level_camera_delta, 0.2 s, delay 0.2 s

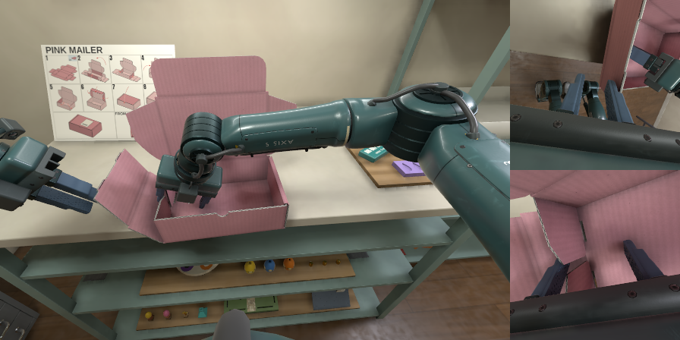R -160 347 331, -41 88 25, 91 38 14, 78. L -280 270 253, 50 83 26, 85 -53 6, 30. Base. Camera 1239, 0 62 78, 100 0 0

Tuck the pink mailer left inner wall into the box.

R511494504474488541508 L527487508505505511519 B500500500
